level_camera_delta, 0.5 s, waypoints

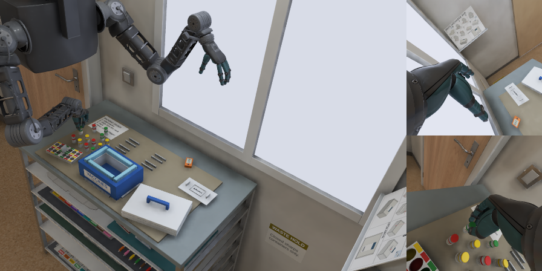R -496 1183 1545, -1 100 0, 11 0 99, 11, tips 16 34 124, 25 60 125, 6 59 125, -10 40 59. L 115 745 1380, 0 100 0, -77 0 63, 96, tips 15 12 123, 21 -106 124, 4 -106 125, -13 -107 122. Base. Camera 1270, 6 60 79, 99 -11 0

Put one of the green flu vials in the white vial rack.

R464457430500500500489t501512497i499493498m500495498r500502496 B501500500
